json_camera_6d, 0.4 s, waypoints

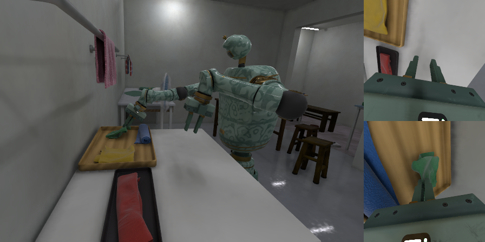R -315 27 1078, -61 79 7, -76 -55 -35, 5. L 38 32 787, -32 91 25, 92 25 30, 31. Base. Camera 386, 6 -96 -26
{"right": {"position": [-0.315, 0.027, 1.078], "rotation": [0.236, 0.267, -0.934, -0.756, -0.553, -0.349], "gripper": 0.005}, "left": {"position": [0.038, 0.032, 0.787], "rotation": [-0.208, -0.329, 0.921, 0.923, 0.246, 0.296], "gripper": 0.031}, "base": [0.000, 0.000, 0.000]}

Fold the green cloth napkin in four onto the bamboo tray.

{"right": {"position": [-0.297, 0.035, 1.085], "rotation": [0.243, 0.249, -0.938, -0.821, -0.463, -0.335], "gripper": 0.006}, "left": {"position": [0.038, 0.032, 0.787], "rotation": [-0.208, -0.329, 0.921, 0.923, 0.247, 0.296], "gripper": 0.031}, "base": [0.000, 0.000, 0.000]}
